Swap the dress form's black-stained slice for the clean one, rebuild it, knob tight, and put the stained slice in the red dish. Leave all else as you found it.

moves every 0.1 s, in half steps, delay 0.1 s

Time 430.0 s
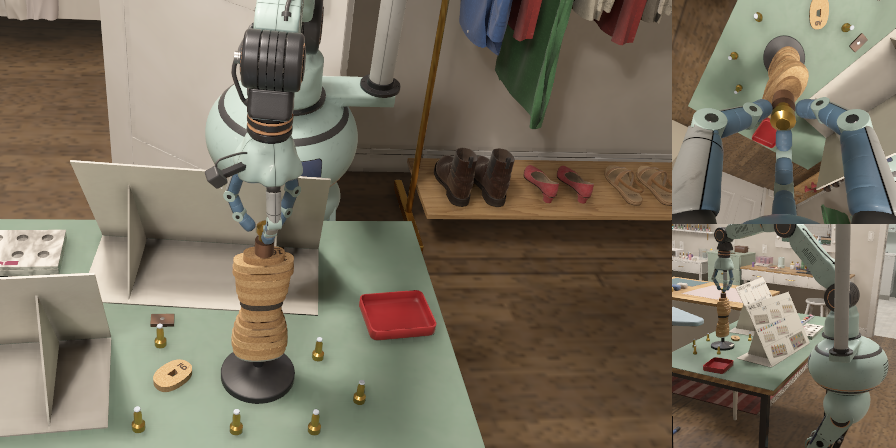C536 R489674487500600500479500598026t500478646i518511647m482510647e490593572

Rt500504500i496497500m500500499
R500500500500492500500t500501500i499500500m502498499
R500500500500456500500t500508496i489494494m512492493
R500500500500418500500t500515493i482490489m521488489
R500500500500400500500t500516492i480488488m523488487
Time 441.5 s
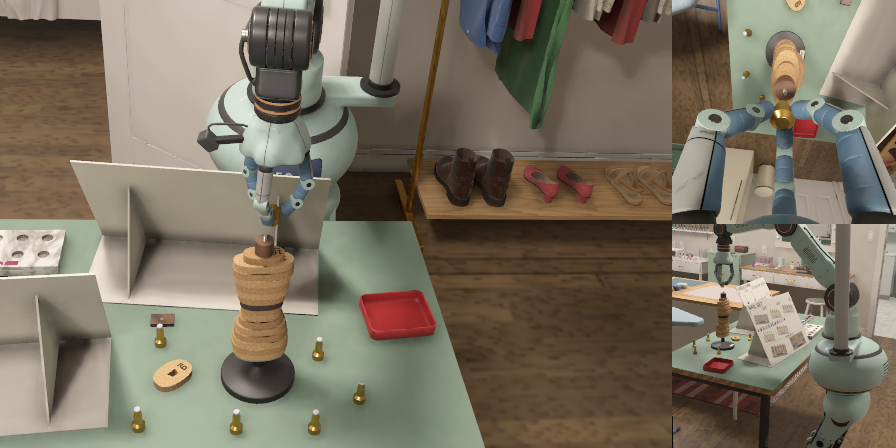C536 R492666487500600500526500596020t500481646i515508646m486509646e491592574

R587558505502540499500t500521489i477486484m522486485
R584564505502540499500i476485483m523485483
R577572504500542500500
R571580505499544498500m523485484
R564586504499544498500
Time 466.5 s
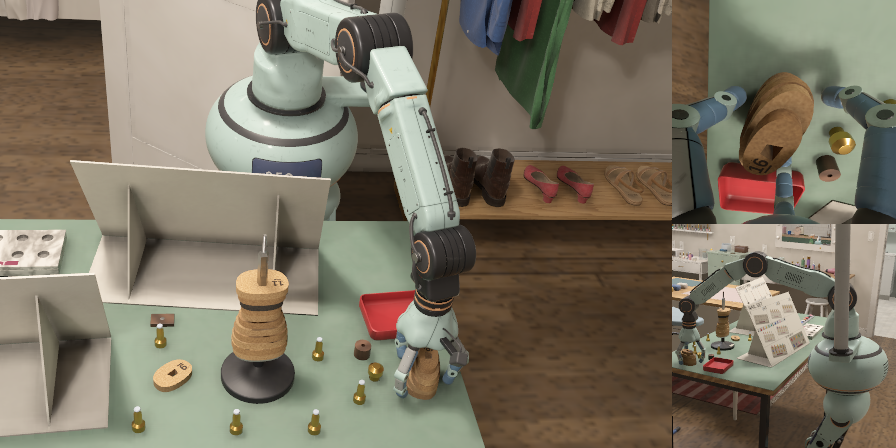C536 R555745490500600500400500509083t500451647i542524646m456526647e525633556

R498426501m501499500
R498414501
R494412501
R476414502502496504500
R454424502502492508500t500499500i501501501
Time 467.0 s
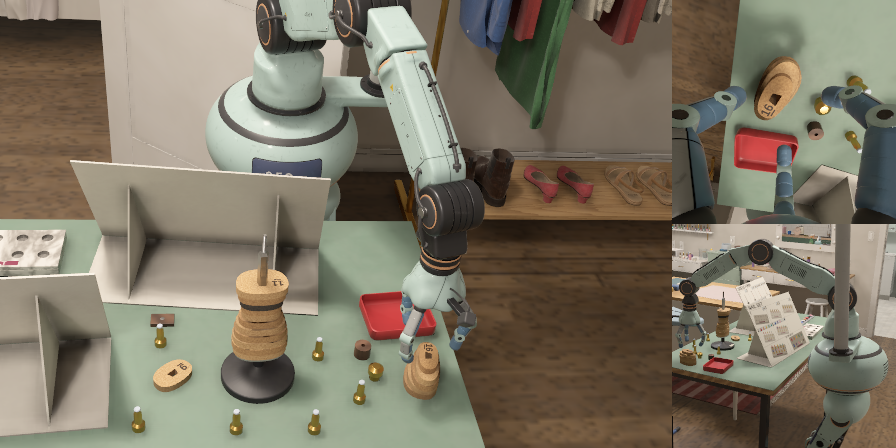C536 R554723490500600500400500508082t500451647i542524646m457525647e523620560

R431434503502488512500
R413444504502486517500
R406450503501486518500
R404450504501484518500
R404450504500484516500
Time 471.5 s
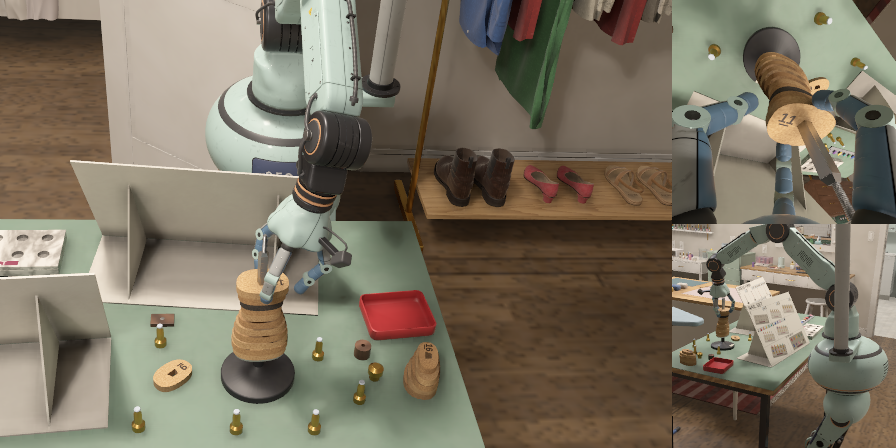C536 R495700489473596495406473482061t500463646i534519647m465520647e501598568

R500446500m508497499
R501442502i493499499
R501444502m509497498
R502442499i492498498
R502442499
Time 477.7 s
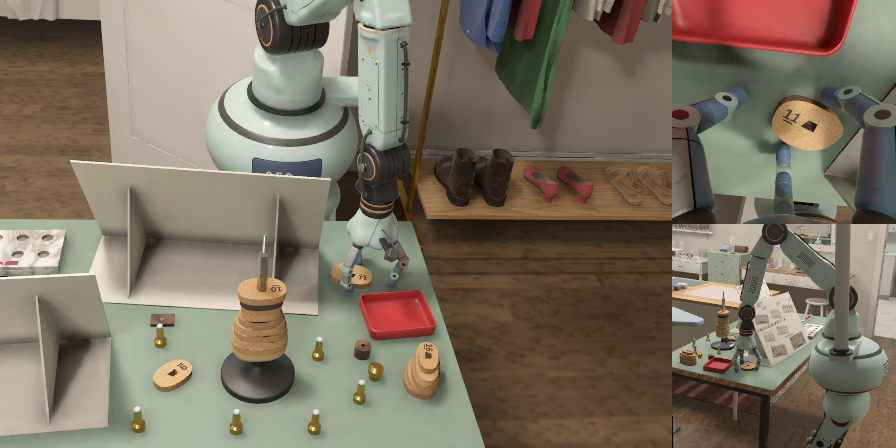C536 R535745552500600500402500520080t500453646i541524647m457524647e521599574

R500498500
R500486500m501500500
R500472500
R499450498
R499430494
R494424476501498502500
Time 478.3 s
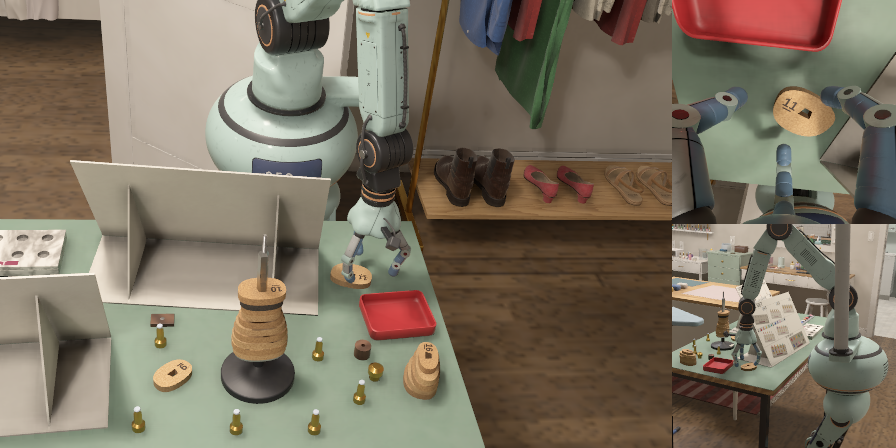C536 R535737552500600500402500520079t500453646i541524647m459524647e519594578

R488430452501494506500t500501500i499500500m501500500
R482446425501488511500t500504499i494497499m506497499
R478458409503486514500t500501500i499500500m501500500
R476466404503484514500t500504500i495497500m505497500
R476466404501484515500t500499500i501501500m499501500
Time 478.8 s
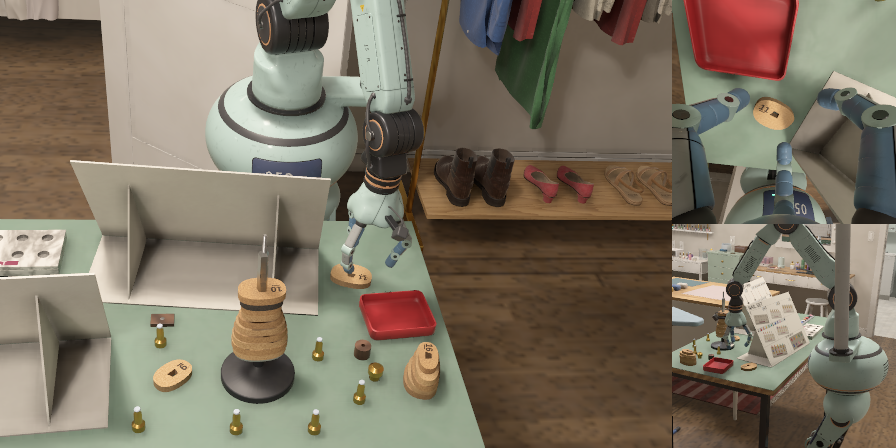C536 R531722534492600501401492511074t500455646i539522646m462523646e514588582

R472462406500484516500t500499500
R466460407500484516500i502501500
R460458413500484516500
R455454417499484514500m499500500
R450450425497484515500
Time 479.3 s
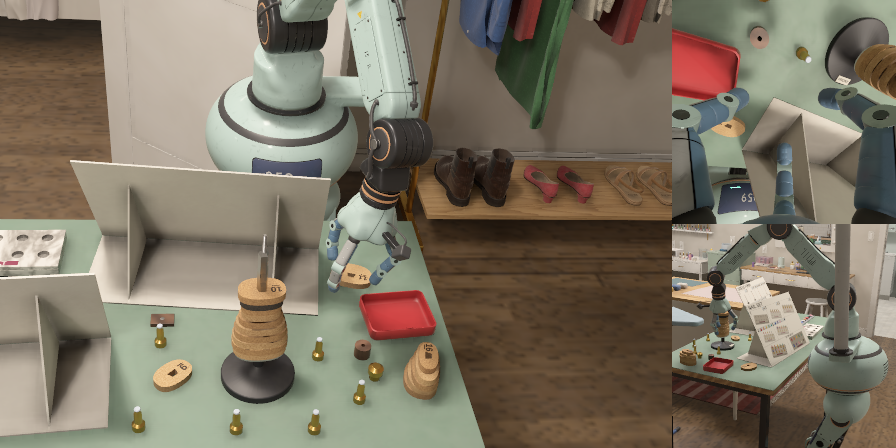C536 R522711509478598500402478496075t500454646i539523647m461523646e512594575

R446448429496486514500
R444450439498488513500
R447456449499488512500
R462468464499490510500
R477480478497494506500
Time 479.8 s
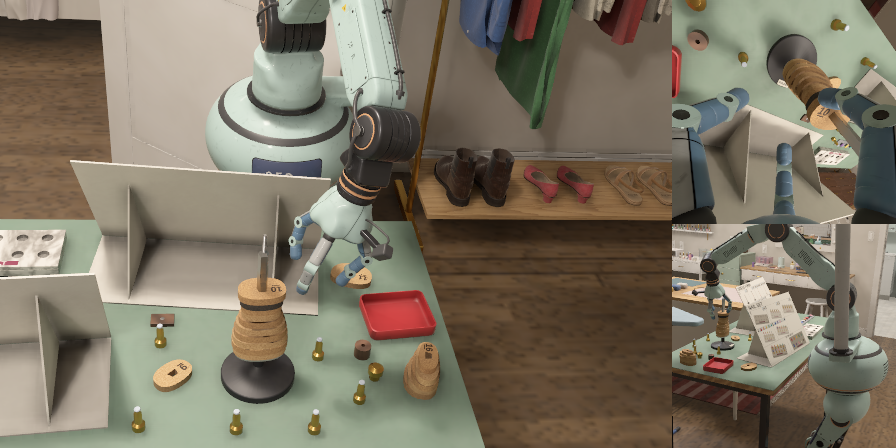C536 R507698492468595495407468484075t500454646i539523647m461523646e508597571

R488490491
hold
R500500500
hold
Rt500504500i497498500m503498500
R495504498i495497500m504497500
R487512498i497498500m503498500
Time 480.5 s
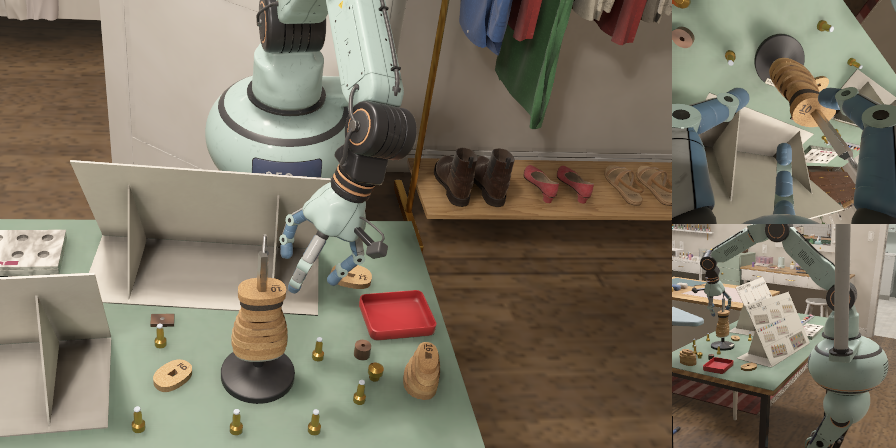C536 R505696490466594493408466483074t500455646i539523647m461523646e507597570

R478520496t500503500i496498500m504498500
R469526494t500501500i501500500m501500500
R464528492i501500500
R467526493m499501500
R472520495
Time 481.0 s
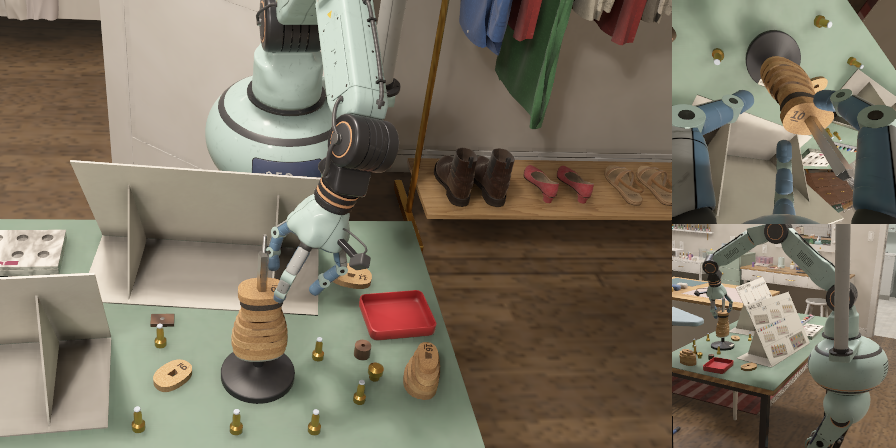C536 R499701489467594494408466483066t500459646i536520647m465520646e504599568

R482514496m499500500
R492508498
hold
hold
Rt500504500i495498500m504498500
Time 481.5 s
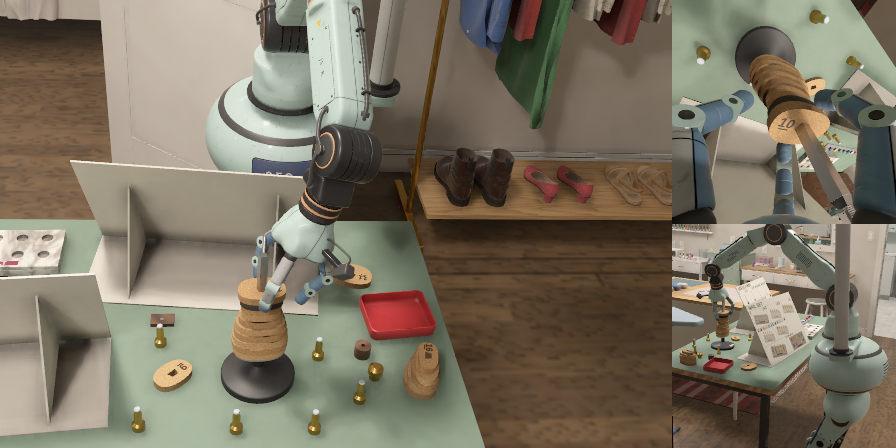C536 R495705488467594493408466483067t500459646i536520647m464521646e503601566

hold
Rt500504500m504498500
Rt500504500i496497500m504498500
Rt500504500m500501500
Rt500502500i496498499m504498499
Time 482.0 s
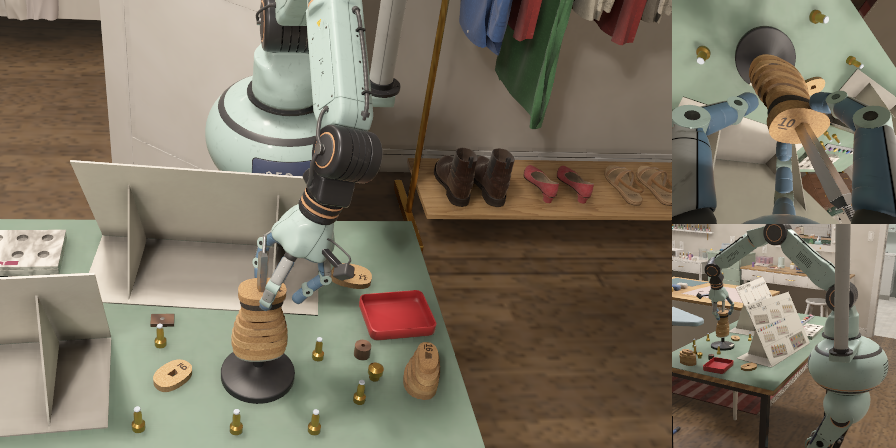C536 R495705488467594493408466483057t500464646i531518647m467519647e503601566

R500500500t500503499i493496498m507496498
hold
Rt500504499i492496498m509495498
hold
hold
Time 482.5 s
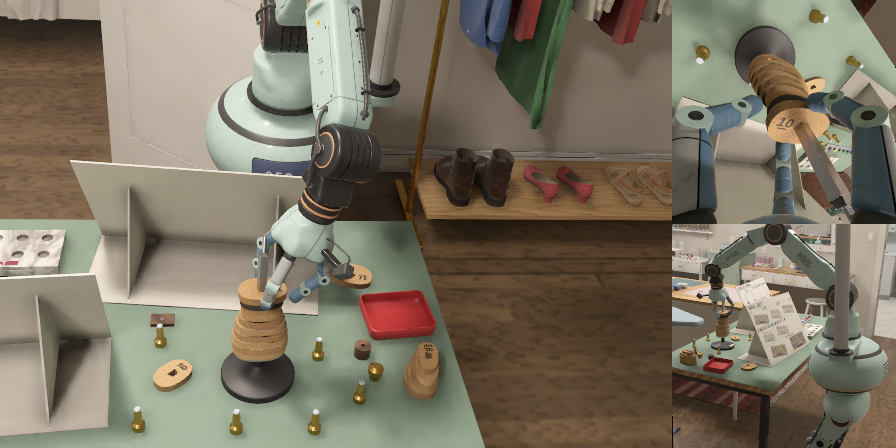C536 R494705488467594493408466483052t500469645i530516646m468517646e503601567

hold
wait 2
R503486501
R501472502
R501454502
R500444500
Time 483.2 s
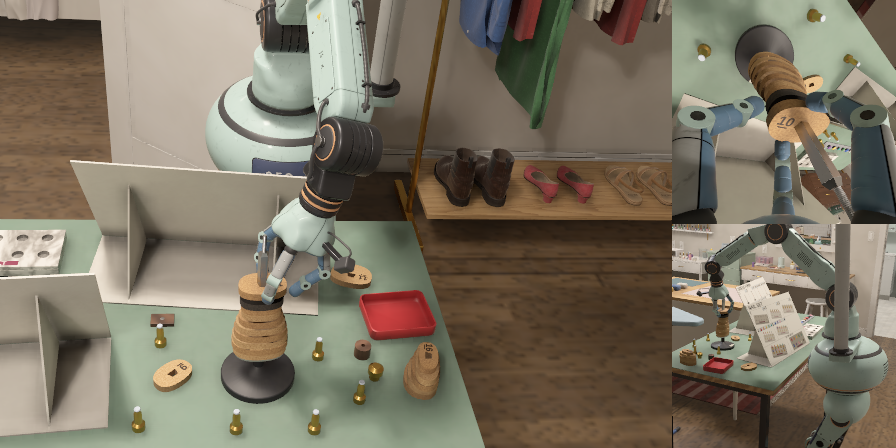C536 R495701488467594493408466483050t500470645i530515646m469516646e502599568

R500440500
R500440500
R500440500
R500440500
R501438502
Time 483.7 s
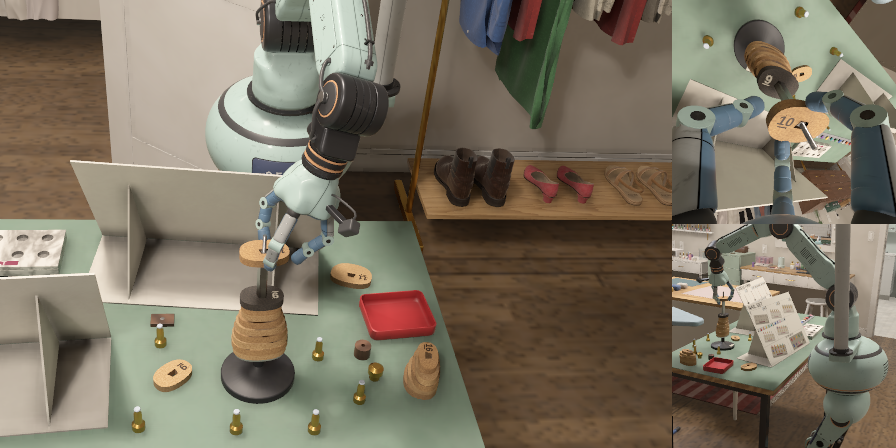C536 R495684488467594493407466483050t500470645i530515646m469515646e502594572

R501438502
R503438501
R509446504
R536484519503504496500
R561526533502508492500
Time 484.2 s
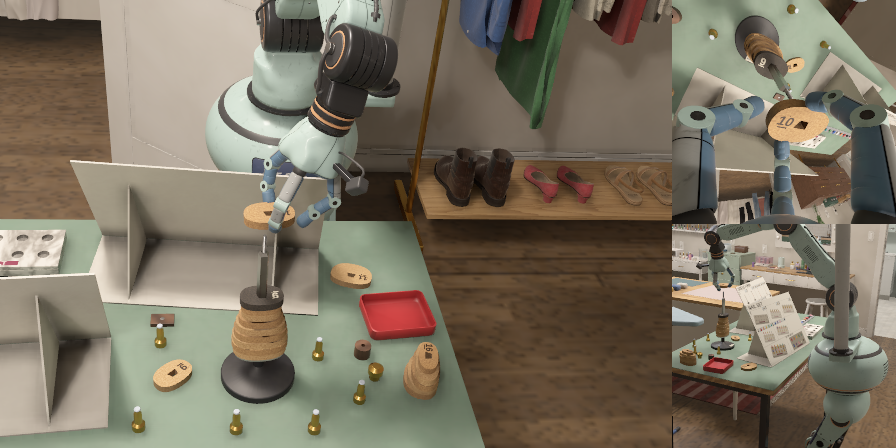C536 R496669489467594493407466483050t500470645i530514646m469515646e501590577

R577546542502510492500
R582552547501512490500
R579554550501512490500
R575556555501512488500
R569558560501512488500
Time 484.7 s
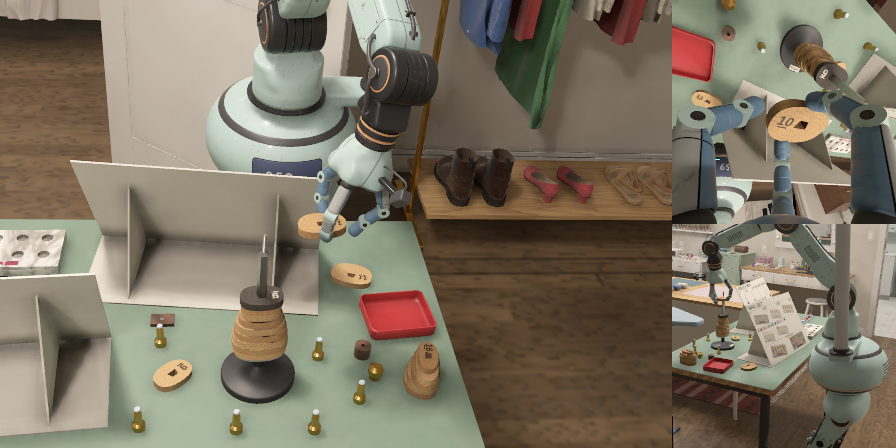C536 R517682502474597498404474492050t500470645i530514646m469515646e507588580

R558560566501510488500
R549564574501510488500
R537564578501512488500
R525564584501512488500
R517564586501512488500
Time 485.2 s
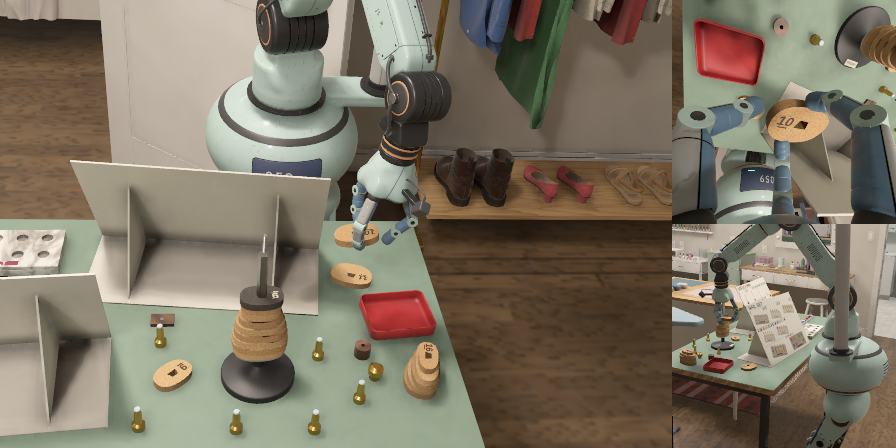C536 R531699522484599500401484503050t500470645i530514646m469515646e512585585

R512562589501512488500
R511564587501510488500
R509566584500512487500
R508570573500512487500
R506574554499510489500
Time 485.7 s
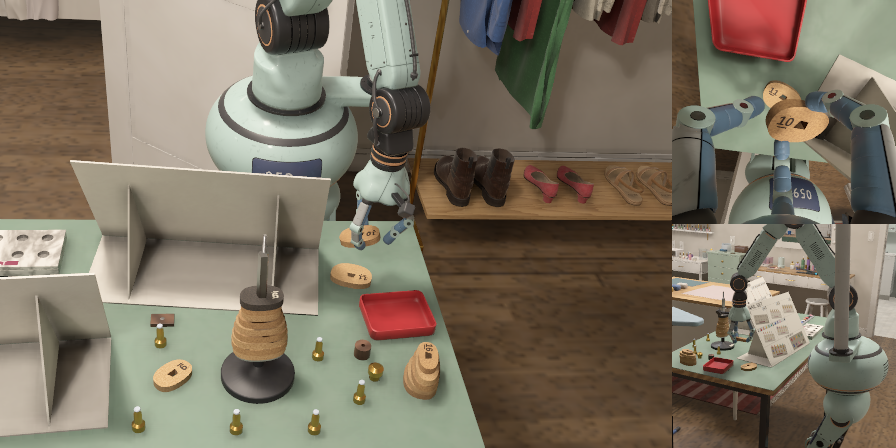C536 R534717545494600500401494514050t500470645i530514646m469515646e513583589

R503576535498508492500
R501560515500506496500
R500540504501504497500
R501520502
hold
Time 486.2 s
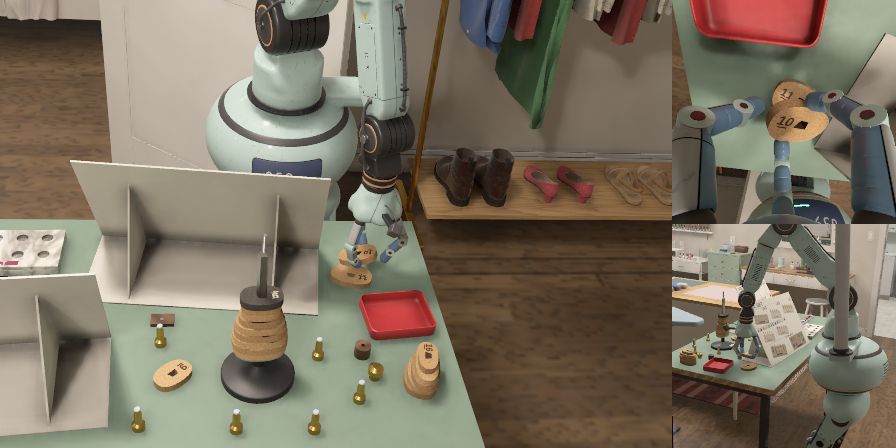C536 R535732551499600500402499520050t500470645i530514646m469515646e517589582

hold
hold
R499512498
R499526498
R499536498
R500538500
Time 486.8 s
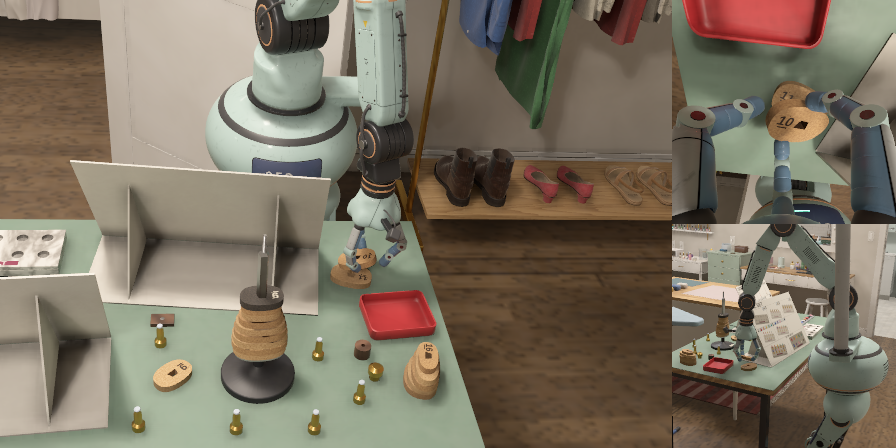C536 R535735551499600500402499520050t500470645i530514646m469515646e518591580

R500534500
R500526500499500498500
R500514500t500497500i496501499m504501499
Rt500491501i503505500m498504500
Rt500487502i507507501m494507501
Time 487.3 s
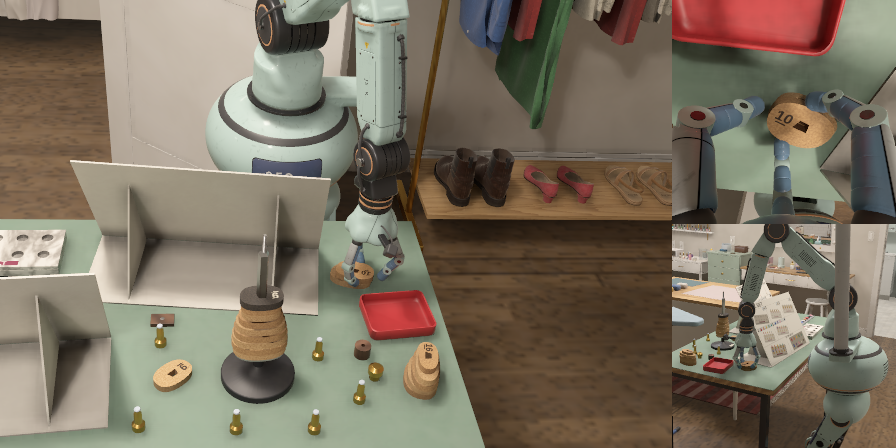C536 R535743552500600500402500520050t500469645i530514646m469515646e520597575

Rt500490501i507507500m493507501
Rm493507501
Rm493506501
Ri501500500
Rm499500500
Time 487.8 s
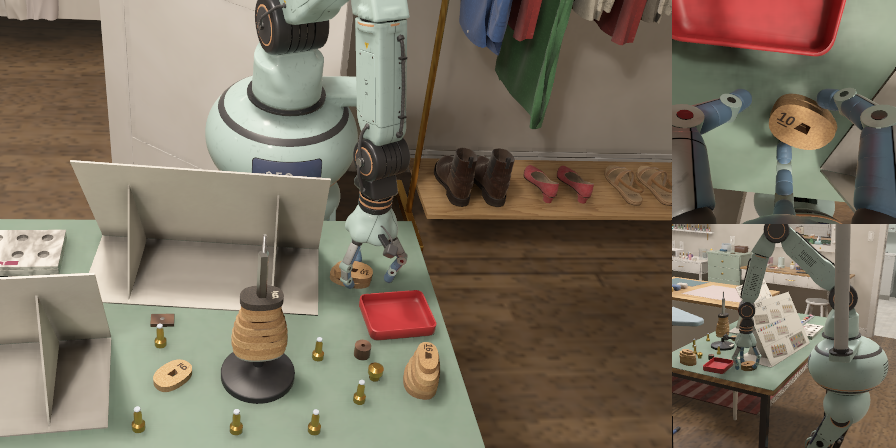C536 R535743552500600500402500520070t500457647i538522646m463522646e520597575

R500496500m501498500
R500494500m502498500
hold
hold
hold
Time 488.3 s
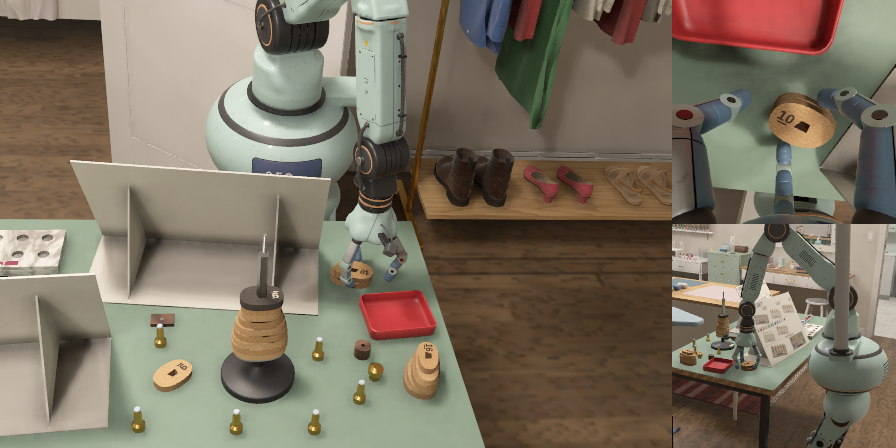C536 R535742552500600500402500520072t500457646i538522647m462522647e520596575

R500488500
R500474500
R499452498
R499434494
R495426478502496504500
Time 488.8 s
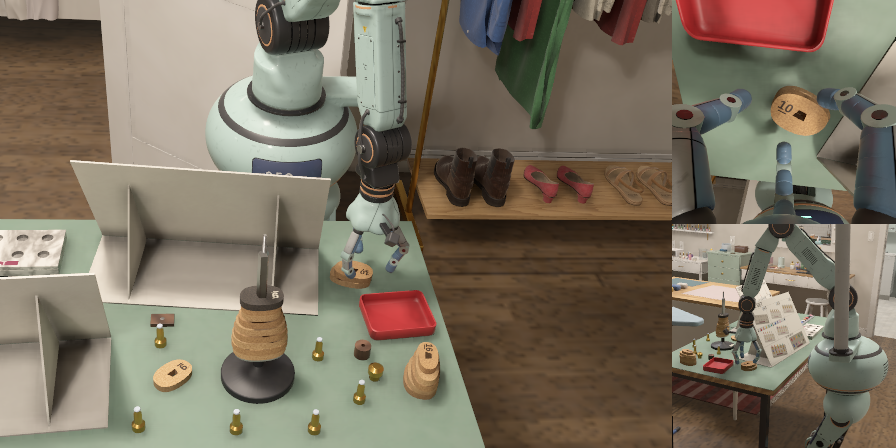C536 R535735551500600500402500520071t500457646i538522647m462522647e518592579

R488432457502494508500t500501500i499499500m502499500
R484446432502490512500i499500500m501500500
R479460414503486514500
R473468408501484515500
R467468409501486515500
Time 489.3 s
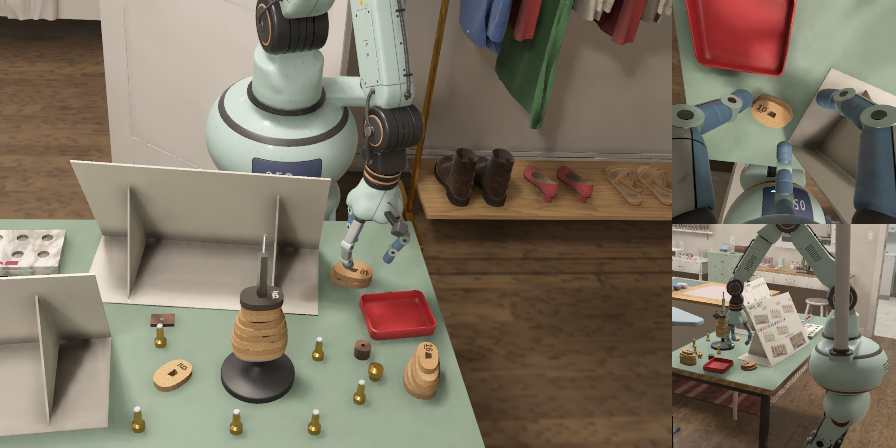C536 R530720535492600501401491511070t500457647i538522647m463522647e513587583

R462464413500486516500
R459464415501484518500
R455462420499484519500
R451462422498484517500
R451460422497484515500
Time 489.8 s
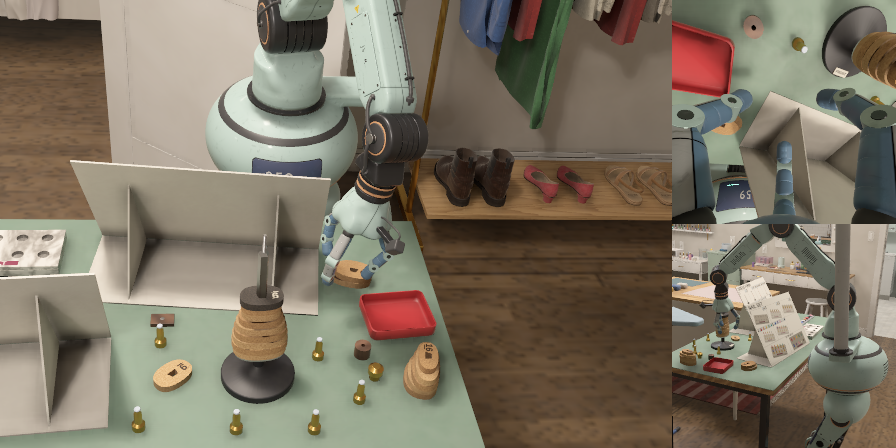C536 R519710512476597499403476496070t500457647i538522647m463522647e511592576

R450462425497484515500
R455464429499486514500
R460468438499488514500
R471478454497490511500
R483486473497494506500
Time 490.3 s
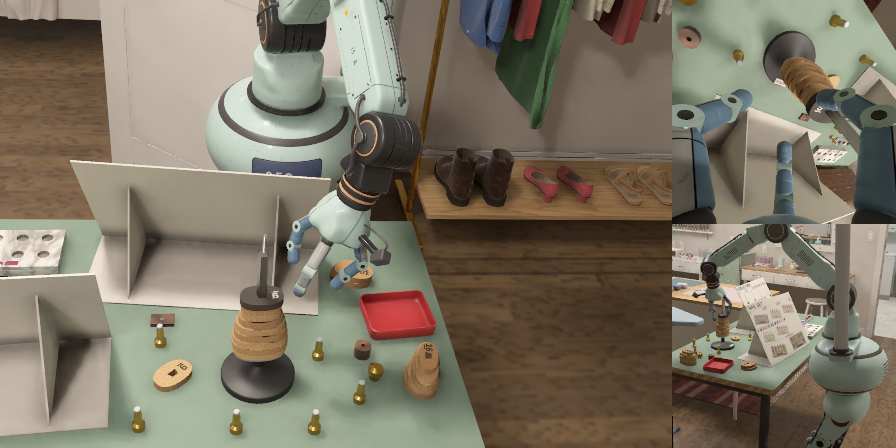C536 R507700492465594495408465484070t500457647i538522647m463522647e508598570

R492494489
hold
hold
hold
R495504498t500502500i498499500m502498500
R487510498t500505499i493496499m507496499
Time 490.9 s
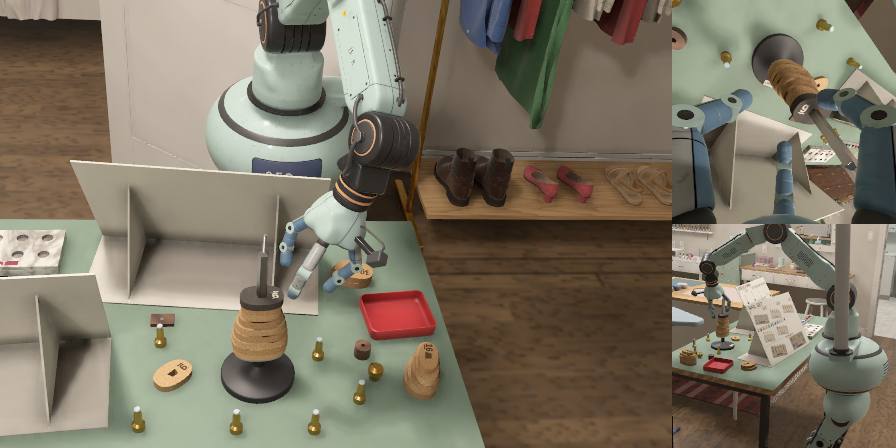C536 R505699490463593493409463483070t500457647i537522647m463522647e508599569

R478520496t500501500i498499500m502499500
R469526494t500505499i494496499m506497499
R466528491t500501500i498499500m502499500
R465528494t500505500i494496499m506496499
R475520495t500499501i502501501m498501501
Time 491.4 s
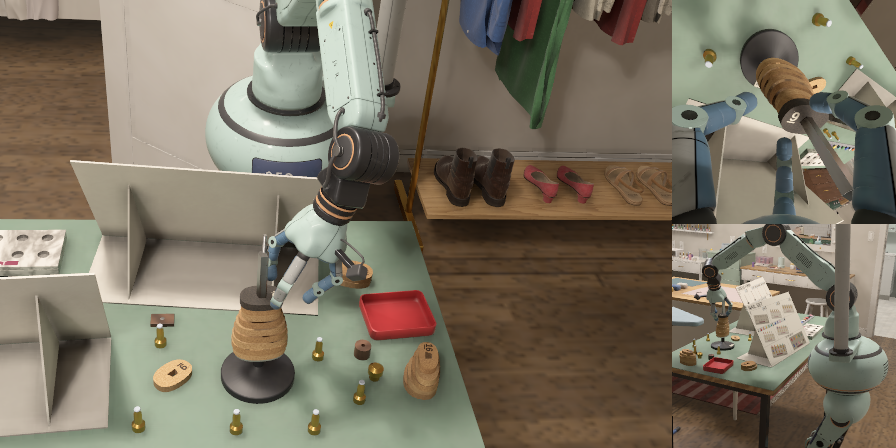C536 R498705488463593493409463483057t500462646i531518646m469518646e505601567

R482514496
Rm496503501
R497502499m498501500
R500500500
Rt500505500i495497500m505497500
Rm505497500
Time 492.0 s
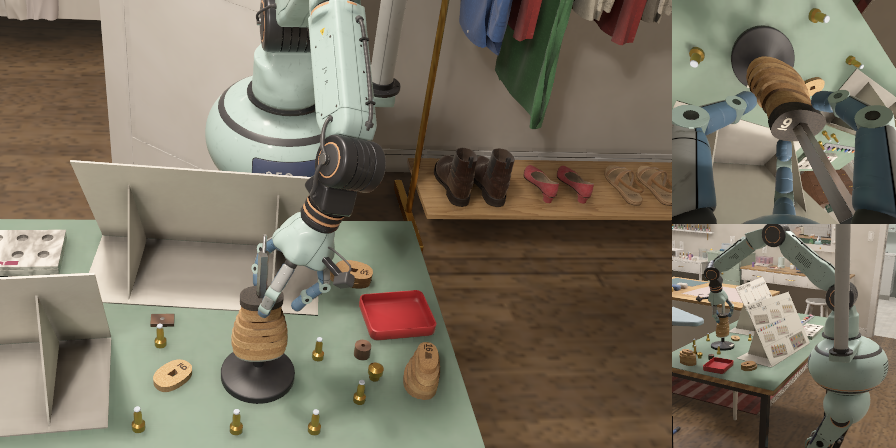C536 R494708488464593493409463483061t500462647i533519647m467519647e504603565

Rt500505500m505497500
Rt500501499m502499499
Rt500503499i495497498m506497498
Rt500504499i493496498m507496498
Rt500505499i493496498m508496498
Ri493497498
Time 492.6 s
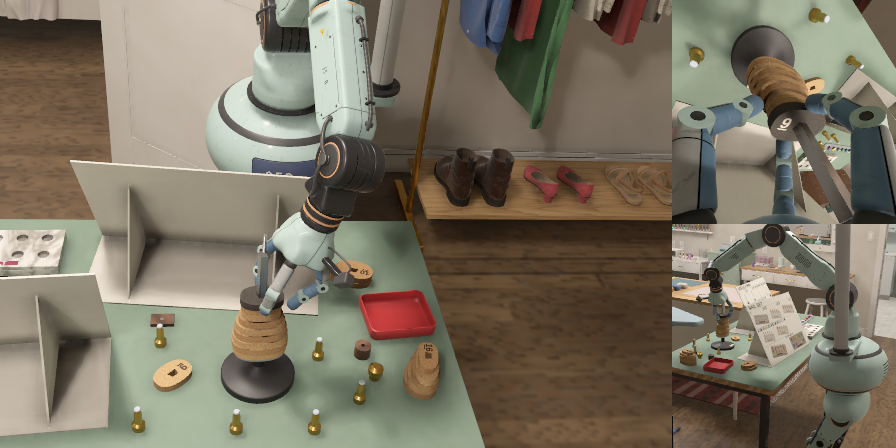C536 R494708488464593493409463483048t500470646i528515646m471516646e504603565

hold
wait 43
R503488501
R503472501
R500456500
R500444500501500502500
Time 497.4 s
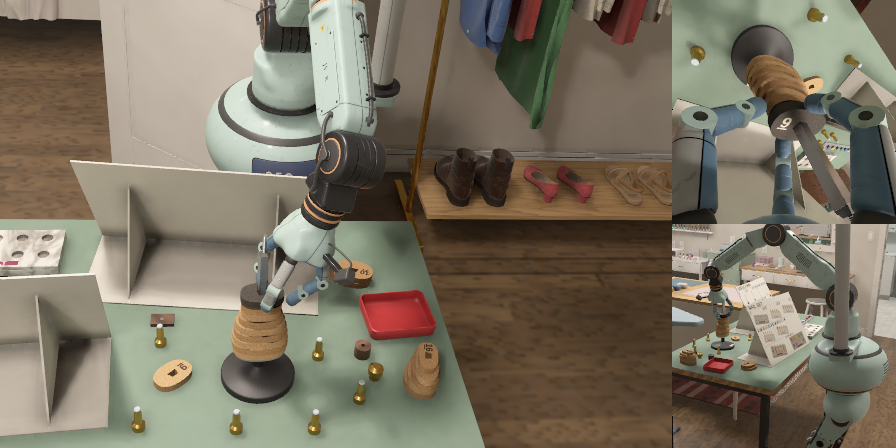C536 R494705488464593493409463483046t500472645i528515646m471515646e504601566

R500442500
R501442502
R501442502500500500500
R500440500
R500440500
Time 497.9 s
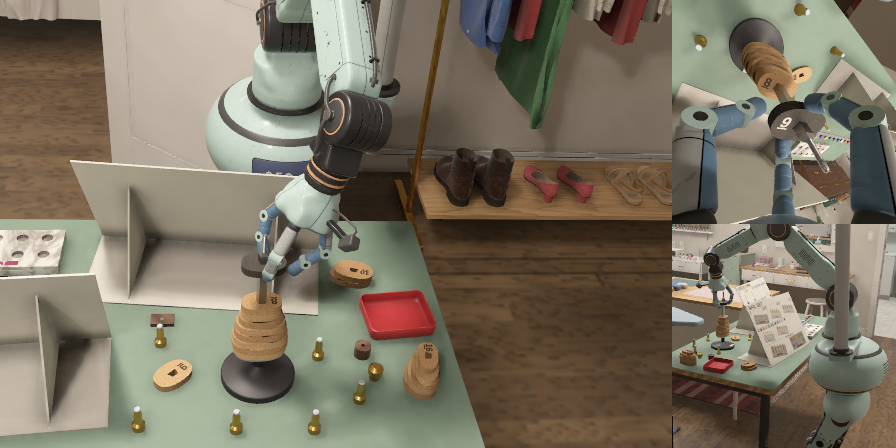C536 R494690488463593493409462483045t500472645i528514646m471515646e503595571

R501440502
R500438500
R503440501
R513452507502496499500
R528470514501492497500
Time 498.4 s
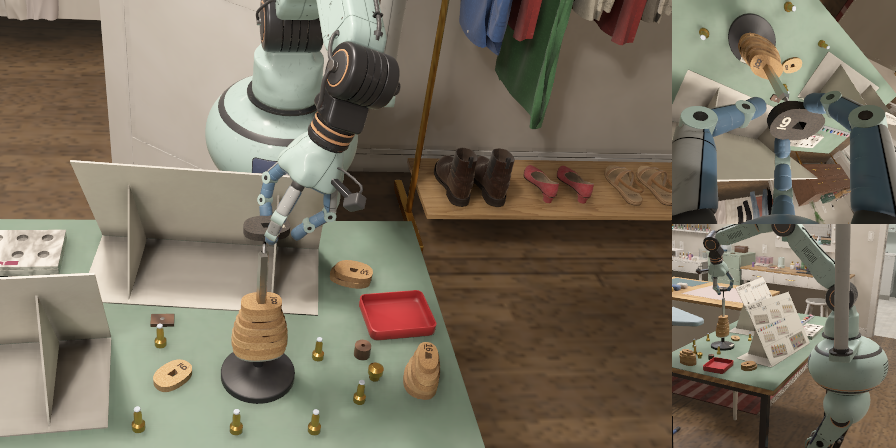C536 R495673488463593493409462483045t500472645i528514646m471514646e502591575

R555496527502486495500
R577522538502482492500
R590534545502480492500
R589536547502478492500
R583540553504478491500
